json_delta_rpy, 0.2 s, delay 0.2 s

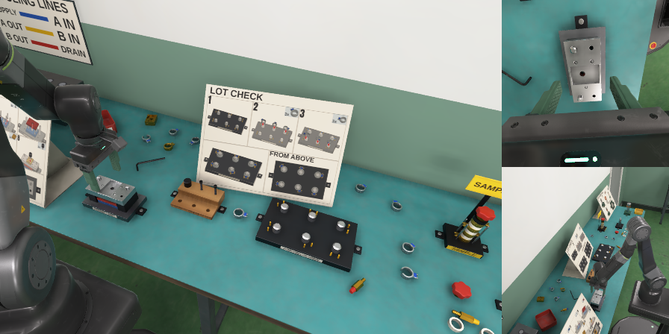R 394 127 108, 0 1 -100, -100 -1 0, 74. Base. Camera -40 -415 716, 70 23 -68, 36 -93 5

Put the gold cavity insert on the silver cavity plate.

{"arm": {"position": {"x": 7.6, "y": 3.3, "z": 28.2}, "rotation": {"roll": 0.0, "pitch": -0.2, "yaw": 2.5}, "grip": 0.45}}
